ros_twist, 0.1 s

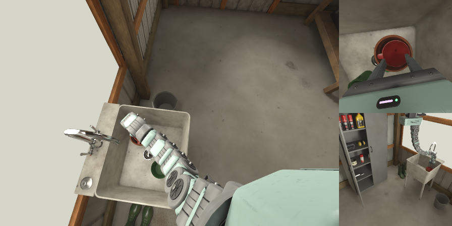R 544 -170 745, 0 0 -100, 42 -91 0, 64. Base. Camera 244 -50 1734, 16 -33 -93, -90 -43 0

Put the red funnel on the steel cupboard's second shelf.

twist: {linear: {x: 0.002, y: -0.004, z: -0.141}, angular: {x: 0.00, y: 0.00, z: 0.00}}
gripper: {position: 0.064}
cmd_vel: {linear: {x: 0.000, y: 0.000}, angular: {z: 0.00}}
